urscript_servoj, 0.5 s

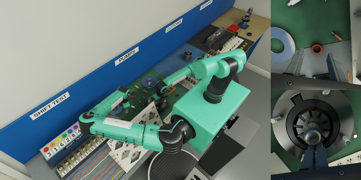R joints 54 39 -89 114 -125 82 93, 433 -136 74, 0 -1 -100, -26 -97 0, 3. L joints 83 33 -109 101 -101 69 -38, 546 133 140, 0 0 -100, -94 34 0, 45. Torso joints 837. Base. Camera -68 572 1273, 47 -42 -77, -69 -73 -2
servoj([0.9482, 0.6815, -1.5601, 1.9905, -2.1790, 1.4313, 1.6149]) # right
rq_move(248) # right
servoj([1.4477, 0.5773, -1.9050, 1.7688, -1.7692, 1.2011, -0.6710]) # left
rq_move(150) # left
set_torso([0.837])
set_base([0.000, 0.000, 0.0000])

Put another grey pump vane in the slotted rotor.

servoj([0.9356, 0.6767, -1.5646, 1.9645, -2.1916, 1.4119, 1.6019]) # right
rq_move(255) # right
servoj([1.4475, 0.5769, -1.9049, 1.7679, -1.7688, 1.2010, -0.6717]) # left
set_base([0.000, 0.000, -0.0004])
